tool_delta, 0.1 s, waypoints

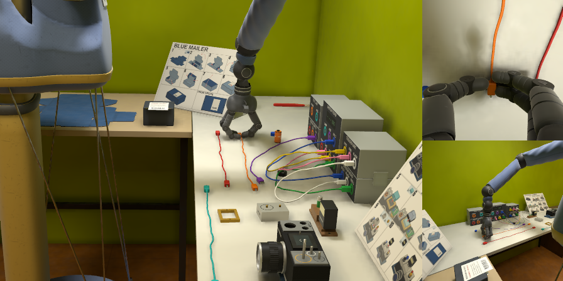R 125 637 2009, -1 99 11, -100 0 -9, 7, tips 0 -18 158, 15 8 159, -15 15 160. Base. Camera 640, 1 31 95, 100 -3 0

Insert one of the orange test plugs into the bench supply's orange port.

R500500501500500501493t500514492i500489494m500488494 B500500500
